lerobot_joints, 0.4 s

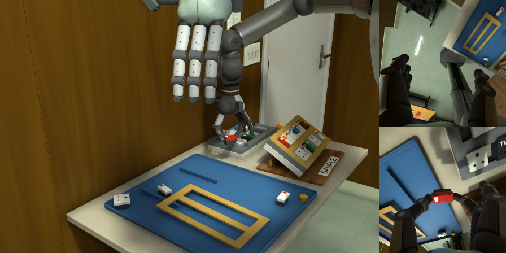R joints 89 58 -114 98 -66 -4 -99, 489 -372 112, -1 0 -100, -68 -74 1, 39, tips 0 -30 145, 23 78 145, 0 27 146, -23 79 145. L joints -26 136 50 124 -74 40 -110, 418 246 457, 0 0 -100, 0 -100 0, 126, tips 0 76 145, 23 -74 147, 0 -74 147, -23 -74 147. Torso joints 892. Base. Camera 279 813 598, 27 -90 -35, -96 -28 -2
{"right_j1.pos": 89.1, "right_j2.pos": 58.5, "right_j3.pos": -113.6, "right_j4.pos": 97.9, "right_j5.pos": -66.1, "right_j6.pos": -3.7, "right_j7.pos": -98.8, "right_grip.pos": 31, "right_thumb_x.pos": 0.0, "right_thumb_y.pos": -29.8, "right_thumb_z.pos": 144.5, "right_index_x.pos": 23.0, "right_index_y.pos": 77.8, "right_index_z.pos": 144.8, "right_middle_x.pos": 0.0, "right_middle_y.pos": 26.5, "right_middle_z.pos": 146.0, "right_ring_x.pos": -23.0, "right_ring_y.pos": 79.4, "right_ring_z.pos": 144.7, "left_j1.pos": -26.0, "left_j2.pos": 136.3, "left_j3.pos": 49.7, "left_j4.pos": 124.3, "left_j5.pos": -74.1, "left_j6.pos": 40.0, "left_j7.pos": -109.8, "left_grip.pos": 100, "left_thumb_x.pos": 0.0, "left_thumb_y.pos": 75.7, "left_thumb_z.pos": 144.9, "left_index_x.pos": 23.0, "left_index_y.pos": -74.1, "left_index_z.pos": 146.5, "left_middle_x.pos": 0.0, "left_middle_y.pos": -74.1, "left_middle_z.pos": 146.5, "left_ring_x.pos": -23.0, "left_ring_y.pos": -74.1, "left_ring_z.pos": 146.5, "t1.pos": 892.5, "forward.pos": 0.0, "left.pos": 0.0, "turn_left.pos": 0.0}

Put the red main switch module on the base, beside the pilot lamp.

{"right_j1.pos": 88.2, "right_j2.pos": 59.3, "right_j3.pos": -112.6, "right_j4.pos": 86.7, "right_j5.pos": -65.8, "right_j6.pos": 0.2, "right_j7.pos": -78.1, "right_grip.pos": 19, "right_thumb_x.pos": 0.0, "right_thumb_y.pos": -10.8, "right_thumb_z.pos": 138.7, "right_index_x.pos": 23.0, "right_index_y.pos": 77.6, "right_index_z.pos": 144.9, "right_middle_x.pos": 0.0, "right_middle_y.pos": -1.9, "right_middle_z.pos": 135.3, "right_ring_x.pos": -23.0, "right_ring_y.pos": 79.3, "right_ring_z.pos": 144.8, "left_j1.pos": -25.8, "left_j2.pos": 136.4, "left_j3.pos": 49.8, "left_j4.pos": 124.2, "left_j5.pos": -74.2, "left_j6.pos": 40.3, "left_j7.pos": -109.9, "left_grip.pos": 100, "left_thumb_x.pos": 0.0, "left_thumb_y.pos": 75.7, "left_thumb_z.pos": 144.9, "left_index_x.pos": 23.0, "left_index_y.pos": -74.1, "left_index_z.pos": 146.5, "left_middle_x.pos": 0.0, "left_middle_y.pos": -74.1, "left_middle_z.pos": 146.5, "left_ring_x.pos": -23.0, "left_ring_y.pos": -74.1, "left_ring_z.pos": 146.5, "t1.pos": 890.7, "forward.pos": -0.1, "left.pos": 0.1, "turn_left.pos": 0.0}
